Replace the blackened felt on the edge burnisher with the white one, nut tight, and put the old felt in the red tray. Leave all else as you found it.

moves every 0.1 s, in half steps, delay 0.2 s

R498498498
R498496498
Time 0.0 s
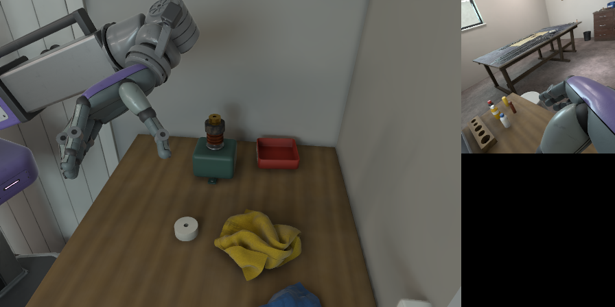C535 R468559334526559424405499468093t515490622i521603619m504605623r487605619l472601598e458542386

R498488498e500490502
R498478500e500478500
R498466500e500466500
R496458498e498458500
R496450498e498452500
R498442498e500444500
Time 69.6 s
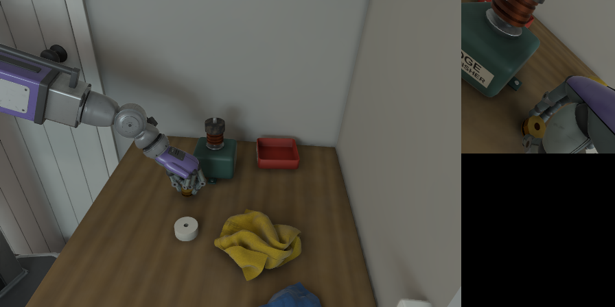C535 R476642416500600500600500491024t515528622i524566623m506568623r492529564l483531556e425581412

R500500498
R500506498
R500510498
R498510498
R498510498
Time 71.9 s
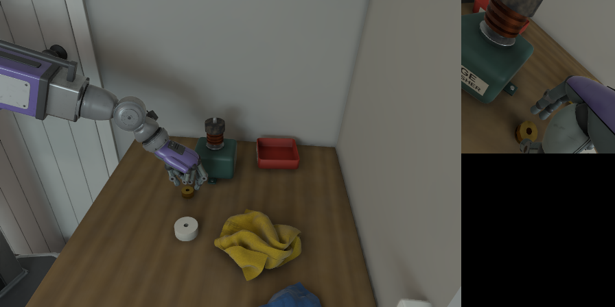C535 R477635416501600502599500485041t516520622i524575623m506576623r492528568l483531559e425576413

R526410536539562479500t499488500i500510499m500511500r500501503l500502507
R529418544540558473500t499489500i500510498m500511500r500501503l500501502
R527430548540552467500t500491500l500501502
R524438555539548461500m500504500l500501502
R520448559539546455500
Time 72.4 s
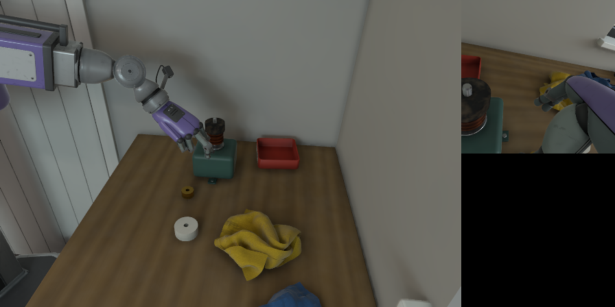C535 R483612425521594526578500437074t515503622i524592622m506593623r492531577l482532569e425561421

R518460561539542451500
R512482557533536452500l500500501
R507498548525528458500
R502504530516518473500
hold
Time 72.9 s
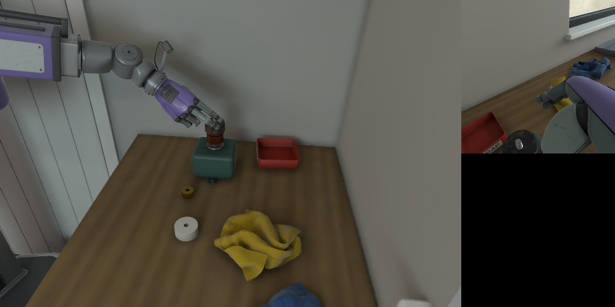C535 R490600439564568536549500413084t515498622i524596621m506597623r491531578l482533570e419563435

hold
hold
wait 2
Ri499502500m499495500
Rt500497500i496504499m498476496
Rt500494500i494506498m498457485
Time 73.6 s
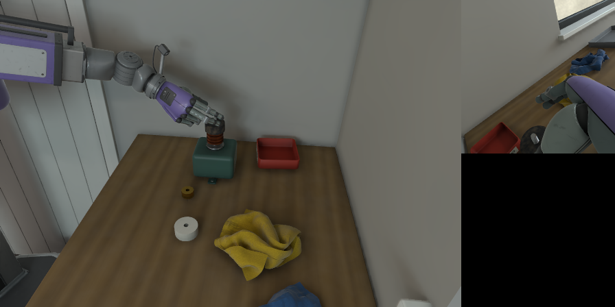C535 R491600443575557535542500409084t515498622i524596621m506597623r491531578l482532570e418567440

Rt500493500i494506498m500451471
Ri495504498m502464470
Rm501484483
Rm501494492
Rm500497494
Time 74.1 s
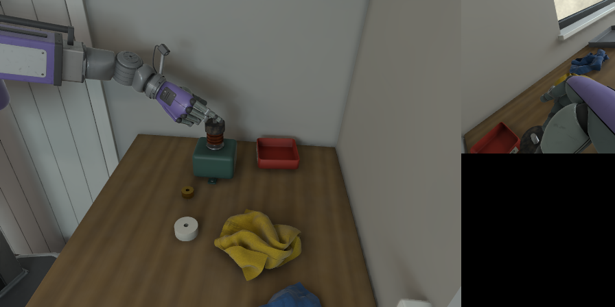C535 R491600443574557535542500409067t515491622i517603619m505543598r491531578l482532570e418567440

R500500500t500502500i500499501
R502516500t500505500i500495502m500499497
R504534502t500508500i500492502
R506546502t500510500i500491503
R506544504t500511500i500491502
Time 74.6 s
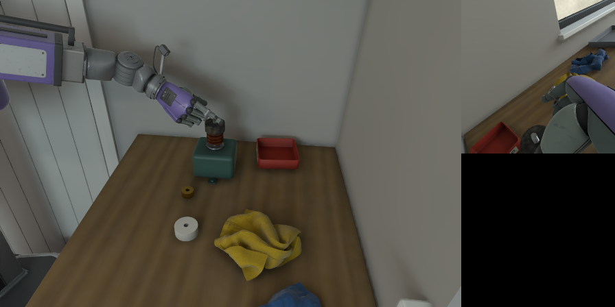C535 R491601443574557535542500409062t515492622i516602619m506536587r491531578l482532570e418568440

R504530502t500510500i500493502
R500514500t500504500i500498501
R498504498t500502500i500498501
Ri500497501
Rt499501500
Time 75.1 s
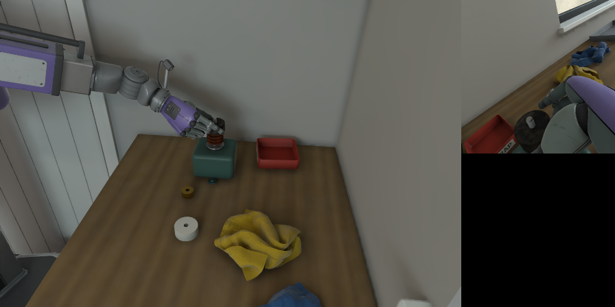C535 R493610444575557535542500409042t515506622i516590622m506536587r491531578l482532570e420576441

Rt500502500i500495501m500500499r500500499l501500500
Rt500499500i499500500m501500500
Rt500502500i499497500m501500500
Rt500505500i499495500m500500501l500500501
Rt500509499i500491500m499500500
Rt500510499
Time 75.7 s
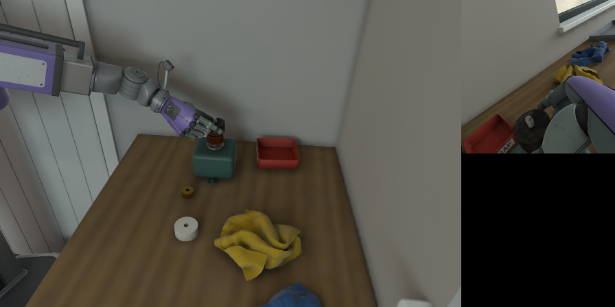C535 R493611444574557535542500409039t515507622i515586623m507537587r491531578l482532570e420576441

Rt500508500i500493500
Rt500499500i500498500
Ri500493500m500499499r500500498l501500499
Rt500504499i501489499m501498496r500499496l501499497
Rt500509499i501488499l502499496
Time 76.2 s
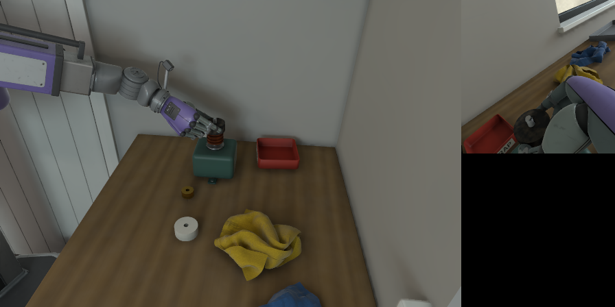C535 R493611444574557535542500409027t515515622i515578623m506536587r491531578l482532571e420576441

Rm500498496r500499496l502499496
Rt501512498i501487499m500498496r500499496l502500496
Rm500498496r500499496l501499496
Rm500499496r500499496l501499496
Rm500499496r500499496l501499496
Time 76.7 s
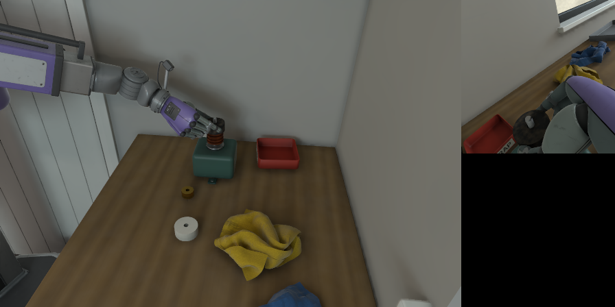C535 R493611444574557535542500409025t515515622i515575623m506534582r492530574l483531565e420576441

Ri501486498m500499496r500499496
R500496498m500499496r500499496
R500480498m500499496r500499496l500501499
R498460498
R498450498m500500497r500500496l500501499
R502448502498496502500
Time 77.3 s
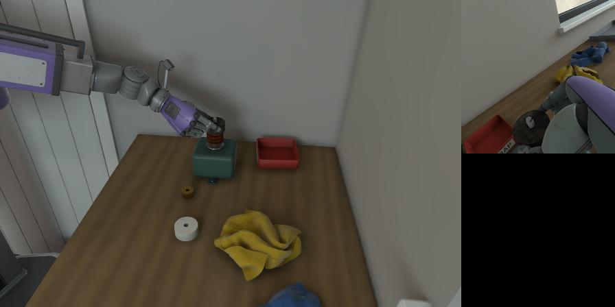C535 R493609444574557535542500409023t515515622i515575623m507532574r492528568l484530559e420575441

R527458512495478508500
R556468526489458517500t500511498m500501498r500501497l500500499
R583494539485444521500
R597520546481436521500
R601542545479432517500
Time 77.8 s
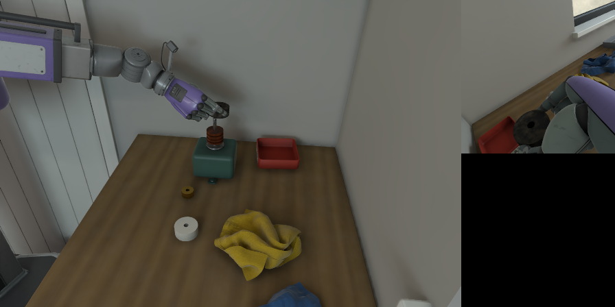C535 R498599447565563542554500416023t515515622i515575623m507532571r492528565l483531557e425564439

R599550543477430516500
R593554538477430512500
R590558534477430510500
R586564530474430506500
R582568527474430504500
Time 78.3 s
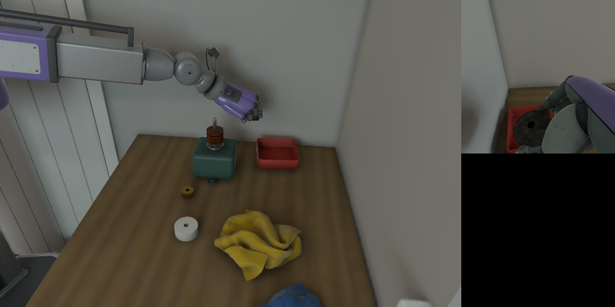C535 R520610459525580554591500458024t515515622i515575623m507532570r492529564l483531556e457566434

R567564520478438499500
R553556510484448499500
R528534504490468499500
hold
R498500498
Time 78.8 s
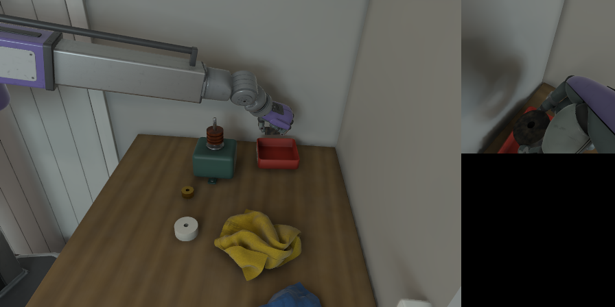C535 R538626464495590542599500512024t515515622i515575623m507532570r492529564l483531556e489576431

hold
hold
R498520498
R498540498
R500550498
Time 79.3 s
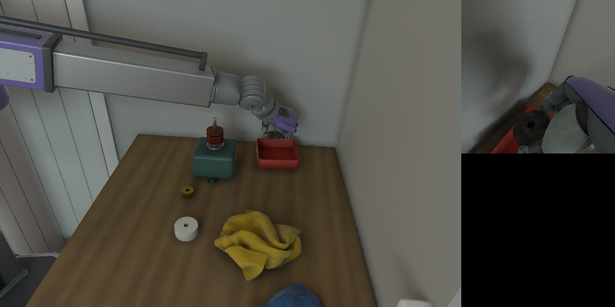C535 R540628464493591540598500518024t515515622i515575623m507532570r492529564l483531556e492578431

R500544498
R500532494
R499522490
R499516488
R499516490t499510498
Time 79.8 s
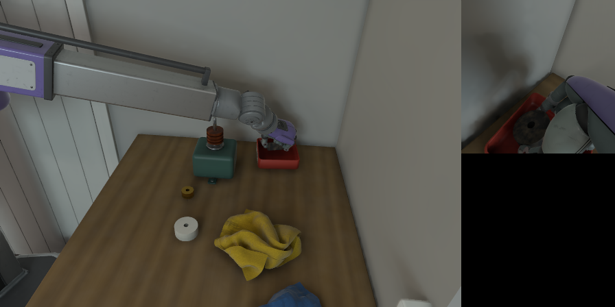C535 R540639464493591540598500518024t515515622i515575623m507532570r492529564l483531556e493587430

R498510494
hold
R498500500
hold
hold
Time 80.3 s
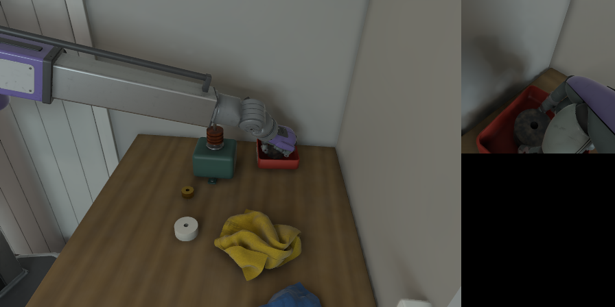C535 R540642462493591541598500517024t515515622i515575623m507532570r492529564l483531556e493590429

R498498500t499505499i501493499
Rt500501500i500501500r500500501
R498496500t500499500r500501500
Rr500500499
R498494500t500499500i500499500r500500499
R498488500t500498500i500501500
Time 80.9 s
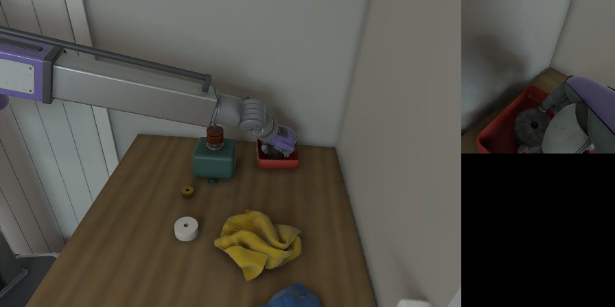C535 R540642462493591540598500518026t515514622i515577623m507532570r493529564l483531556e493590429

R498464500t500495500i500505500m500500501r500500501l500500501
R496438496500504500500t500492500i500510500m500501508r499499505l500501505
R489420485502524500500t500490500i500512499m500502509r499501510l500499507
R478416469504546500500t500493500i501509499m500502509l500501507
R458422445506562500500t500498500m500503508r500501506l500500507
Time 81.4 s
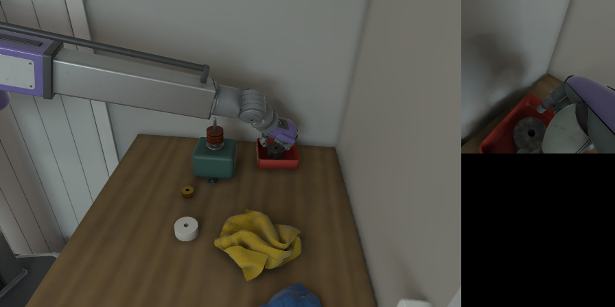C535 R540634461494591540599500515036t515507622i515584623m507533574r492529567l482531559e492584429

R445434424508566499500m499502507r500501505l500502507
R434452408508568497500i500501500m499501506l500501506
R431468400508566497500m500501503l500501502
R427480401508564495500r499501501l500501502
R425488399508562495500
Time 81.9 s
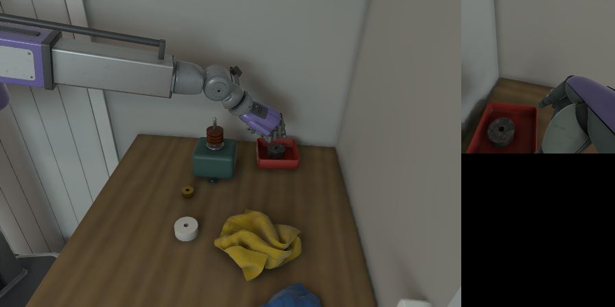C535 R529618445517589543593500463045t515503622i515591622m506536586r492531577l482532569e471570427

R421496401508560493500m500500501
R421502401508558493500
R421508403505554492500
R421510405505552490500
R417516405505550490500
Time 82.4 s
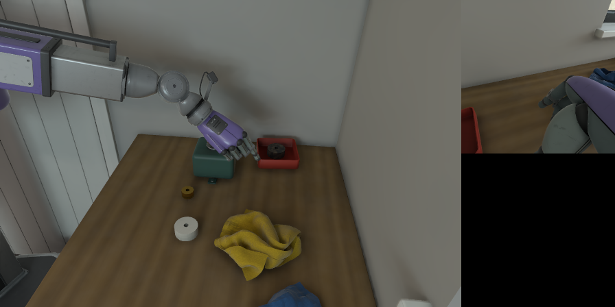C535 R511616420542584535563501422046t515503622i515591622m506536587r491532579l482532570e447569420

R418520407505548490500
R418528409503546488500
R418534415503542488500
R416544419503540486500
R421552427501538486500
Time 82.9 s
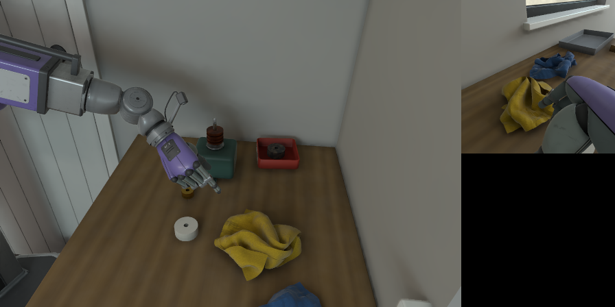C535 R491620397562577517527500404045t515503622i515591622m506536587r491532579l482532570e428575413

R438558448501532488500
R462556468499524492500
R481538485500512496500
hold
R498502498500502500500
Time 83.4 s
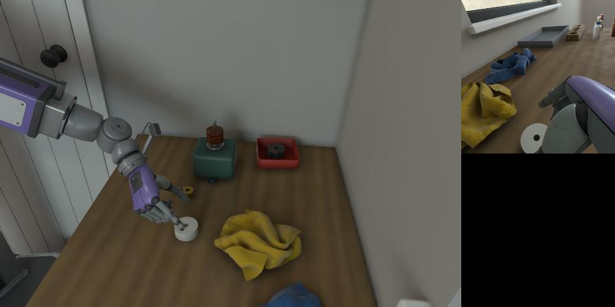C535 R477633384572569501501500400045t515503622i515591622m506536587r491532579l482532570e416587409

R498500498
hold
hold
R502514496t500503500i500497501
R506530496t500502500i500498500
R506542496t500507500i500493501m500499497r500499497l501500499
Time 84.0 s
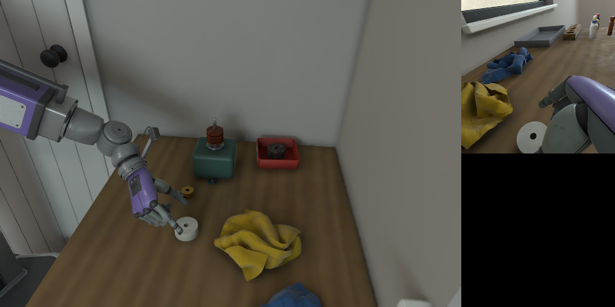C535 R476634384572569500500500400045t515503622i515591622m506536587r491532579l482532570e416589409

R504540498t500501500i500498500m500500499r500500499l500500501
R502526498i500498500l500500501
R500512498t500506500i500494501m500500499r500500498l501500500
R498504498t500501500i500501500m500500501r501500500l501500501
hold
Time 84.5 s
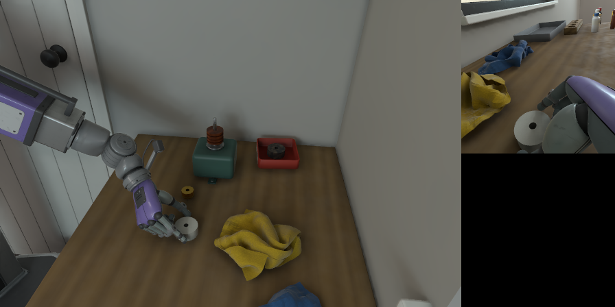C535 R478642383572569500500500400039t515507622i516587622m506536586r491532578l482532570e418597409

hold
hold
Rt500499500r499500499
Rt500502500i500496501
Rt500505500i500492501
Rt500509500i500489500
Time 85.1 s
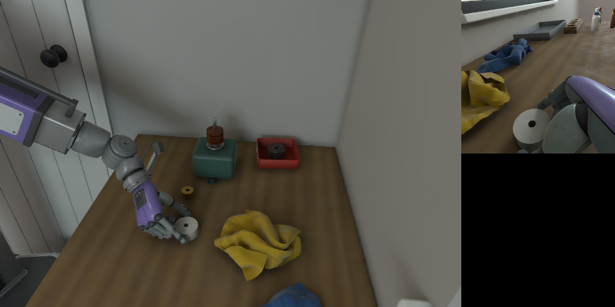C535 R478643383572569500500500400038t515508622i516587623m506536587r491532578l482532571e418597409

Rt500509500i500489500
Rt500507500
Rt500496500i499500500
Rt500501499i500495500m500499498r500499498l501500499
Rt500506498i501490499m500498496r500499496l501499496
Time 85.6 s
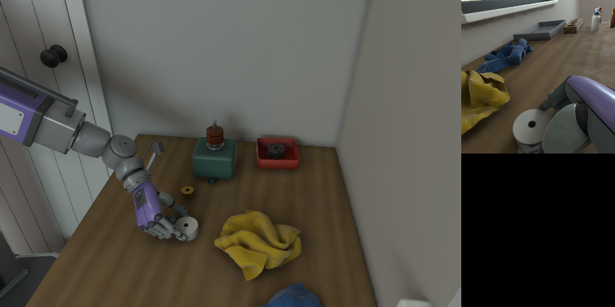C535 R478643383572569500500500400026t515515623i515577623m506536587r491532578l482532571e418597409

Rt500509498i501489499m500498496l502499496
Rt501512498i501485498m500498496r500499496l502499496
Rt501513498m500498496r500499496l502500496
Rm500499496r500499496l501499496
Rm500499496r500499496l501499496
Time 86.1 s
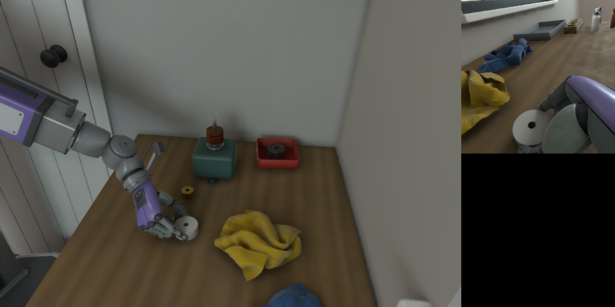C535 R478643383572569500500500400024t515515622i515574623m507534582r491530575l483531566e418597409

Rm500499496r500499496l501500496
R500492498m500499496r500499496
R498482502m500499496r500499496
R497450516500500504500m500499496r500499496l500500498
R496420536501500508500
R498404560501500510500m500500497r500500496l500501499
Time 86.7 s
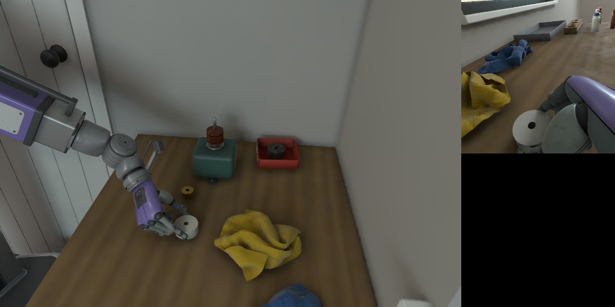C535 R478642383572569500500500400023t515515622i515574623m507532575r492529569l484530559e418596409

R501408576501498508500
R508416586500492506500
R514422589500488502500m500501498r500500497
R518426591500486500500
R520428593500482500500
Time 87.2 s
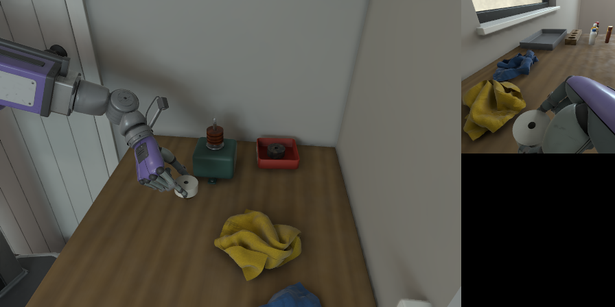C535 R478621399567574501501500400023t515515622i515574623m507532571r492528566l483531557e419576421

R524432595500478498500
R529436596502474496500
R535442598502470494500
R537452596503466492500
R538478586503466490500
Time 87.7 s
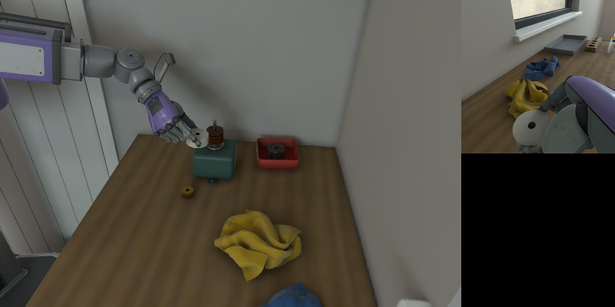C535 R484604423566574511517500401024t515515622i515574623m507532569r492528565l483531557e421563436

R535502574503468490500
R521514545504478494500
R507512516
hold
hold
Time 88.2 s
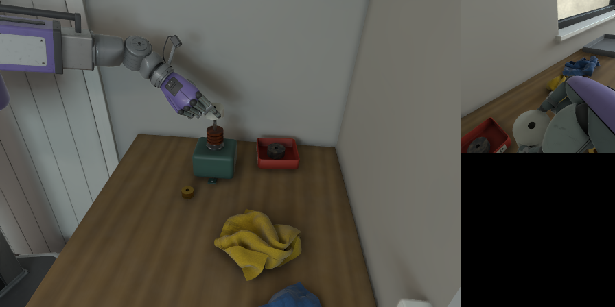C535 R493599444565570529541500409024t515515622i515574623m507532569r492528565l483531557e424561443

R500500498
hold
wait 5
R498500496
hold
R500502498
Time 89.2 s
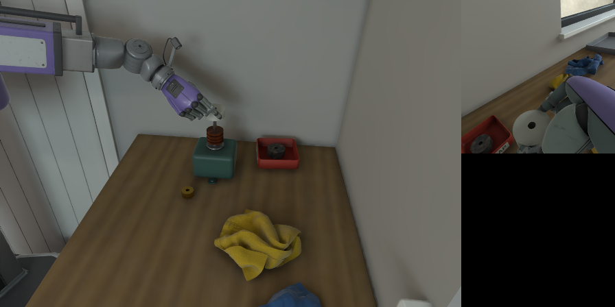C535 R493600444565570530542500409024t515515622i515574623m507532569r492528565l483531557e424562443

R500504498
R498508498
R498510498t500513498
R498510500
R500510500
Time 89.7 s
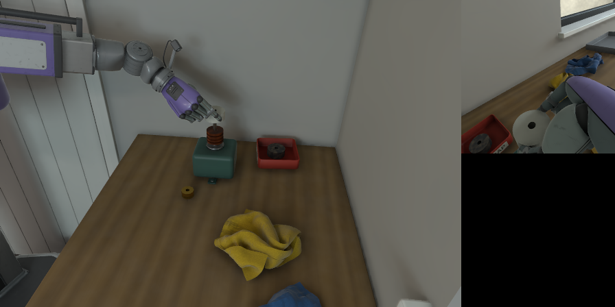C535 R493602444565570530542500409024t515515622i515574623m507532569r492528565l483531557e424563442

R498510498
R498510498
R498510498
R500510498
R500510498
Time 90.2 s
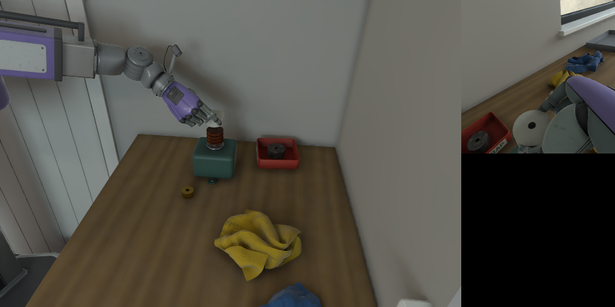C535 R493605444565570530542500409024t515515622i515574623m507532569r492528565l483531557e424566443

R498510498
R498510498
R498510498
R500510498
R500510498
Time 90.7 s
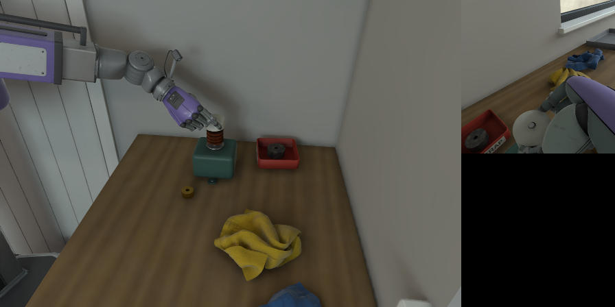C535 R493608444565570530542500409024t515514622i515574623m507532569r492528565l483531557e424568443

R498510498
R498512498
R498512498
R498498498
hold
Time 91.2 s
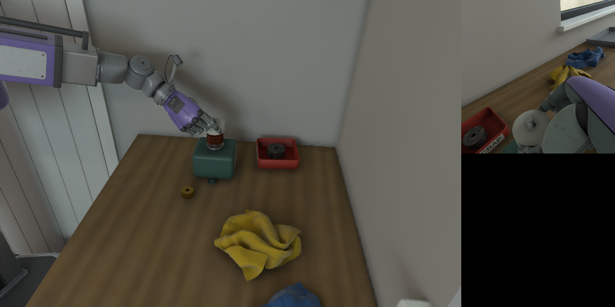C535 R493611444565570530542500409024t516514622i515574623m507532569r492528565l483531557e424571443

hold
R500498498
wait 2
Rt499513498i502487499
Rt500506499i501494499r500500499l501500500
R500496498t501500500i499500500r500501500l500501500
Rt500499500i499500500r499500500l500500501
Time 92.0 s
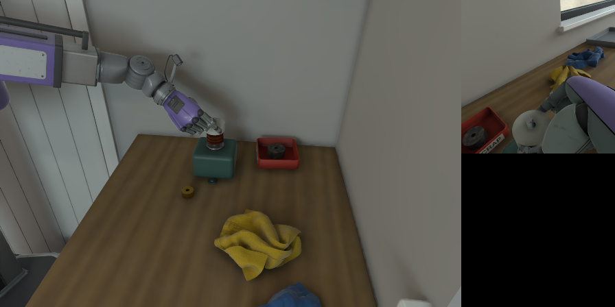C535 R493610444565570530542500409024t515514622i515574623m507532569r492528565l483531557e424571443

R500496498t500499500i500501500r499500500l500500501
R498496498t500499500r500499500
R498492498t500498500i500501500
R498478500t500495500i500505500m500500502r500500501l500500501
R498462498t500493499i500510499m500501508r500502505l500499505
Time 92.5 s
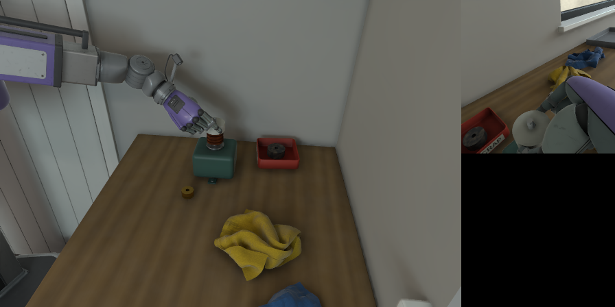C535 R493610444565570530542500409027t515512622i515576623m507532569r491528565l483531557e424570443

R494454496t500492500i501512499m500501507r500501506l500500505
R490454495t500495500m500502509r500500506l500501507
R492470495t500499500i500505500m499503509r500502507l500501504
Rm499503508r499502506l500501507
Rm500502506l500501506
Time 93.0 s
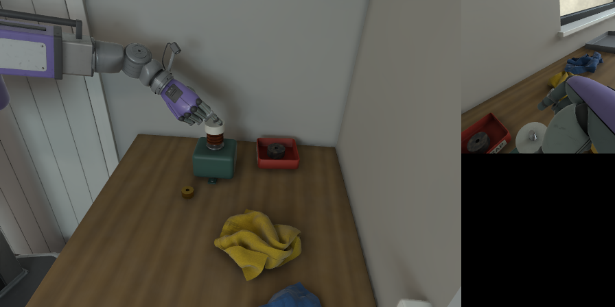C535 R492602443565570530542500409042t515504622i515588622m507533577r492529571l483531562e423563442

Rl500501505
hold
Ri500501500m500500501
Rt500497500i502504499m499505509l500500501
Rt500492500i505509498m498522527
Rt500488500i506511497m499552535
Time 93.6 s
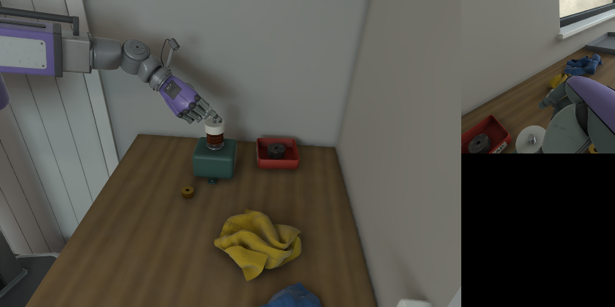C535 R492600443565570530542500409044t515504622i515591622m507536587r491531578l482532569e422562442

Rt500489500i506509498m501560526l500500501
Rm502541510
Ri503502499m501524500
Ri501501500
hold
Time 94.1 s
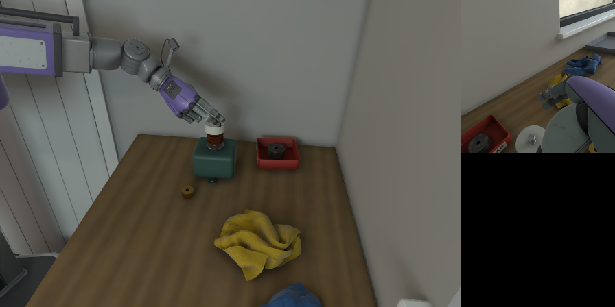C535 R492600443565570530542500409093t515491622i523603619m506598624r491531578l482532570e422562442

R495494492496494504500t500504500i500497501m500495500
R491486481491484515500t500507500i500494502m500490500
R483492463484472527500t500510500i500491503m500488500
R476514443476460536500t500510500i500490503m500489500
R471538434470450538500t500511500i500489502m500490500
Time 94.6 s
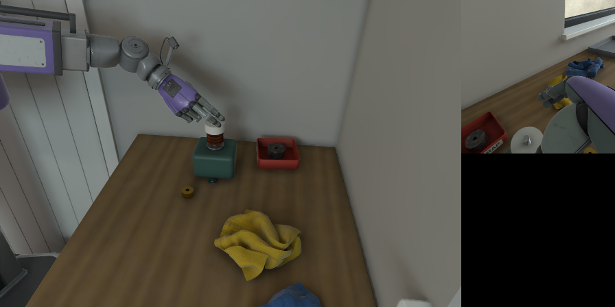C535 R490599441558575532548499412088t515495622i524599621m506598623r491531578l482532570e422560440

R471554434466444536500t500511500i500489501m500489500
R472564440464442532500t500510500i500494501m500495500
R472574444462442529500t500507500i500495500m500495500
R475580450461438523500t500498500i500499500m500499500
R479588455463436517500t500499500i500497500m500496499r500500497l501500499
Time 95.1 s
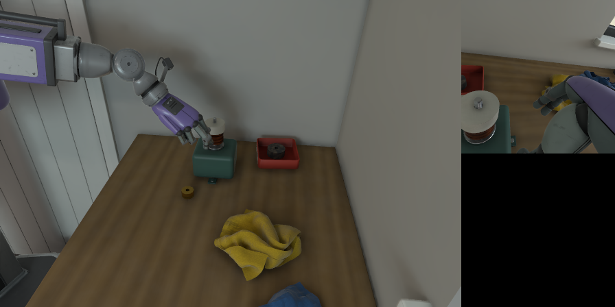C535 R482612425518595525582500442058t515511622i524585623m506584623r491531578l482532570e424559422

R481586463467440510500t500497500i500501500m500499500r500500499l500500501
R486574475474450506500t500503500i500498500
R491548489482466503500t500502500i500502500m500499500
R496522494492484501500t500507499i500499500m500496499r500499498l501500500
Rt500502500m501500500r501500500l500501501
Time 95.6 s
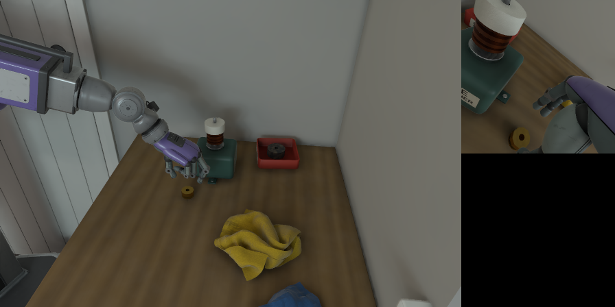C535 R477633416500600502599500487055t515511622i524582623m506581623r491531578l482532570e425573412

Rt500501500i500501500m501500500
Rt500505500i500499500m500499500r500500498l501500500
Rt499500500i500500499m500501500r499500500l500500501
Rt500501500i500502500m499500500
R498506498t500498500i500502500m500499500
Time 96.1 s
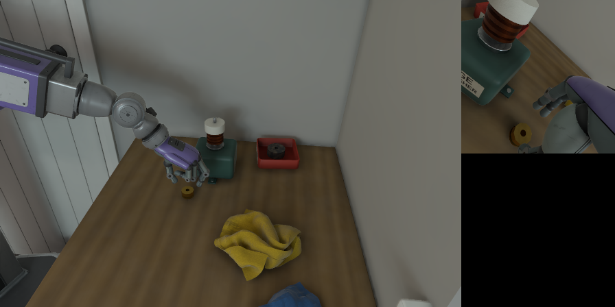C535 R477635416500600500600500491049t515517622i524583623m507579623r492531577l482532570e425576412

R498522498t500502500i500497500m500497500
R498534498i500497500
R498538500i500497500
R498530500i500496500
R498518500i500499500m500499500r500500499l501500500
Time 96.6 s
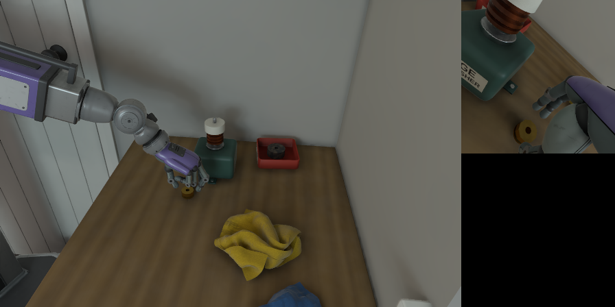C535 R477640415500600500600500491047t515518622i524581623m506577623r491531578l481532571e425579412

R498508498t500498500m500500501
Rt499500500i500498500
Rt500502500i500498500m500499500
Rt501508499i500495500m500496499r500499497l501500498
Rt500501500i500499500m500500499r501500500l501501500
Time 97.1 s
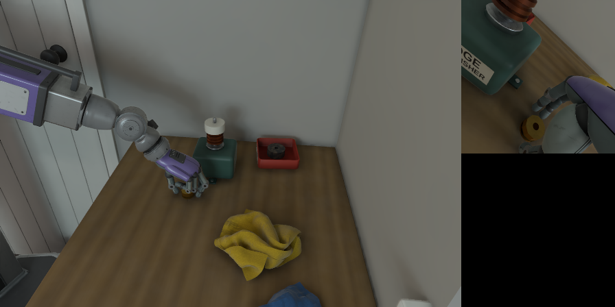C535 R477643416500600500600500491045t515517622i524579623m506577623r491531578l481532570e425583412

Rt500499500i500499500m500498500
Rt500501500i500496500m500496500r500500501
Rt500506500i500492500m500492500l500500501
Rt500510500i500490500m500490500
Rt500510500m500496500
Rt500499500i500493500m500501500
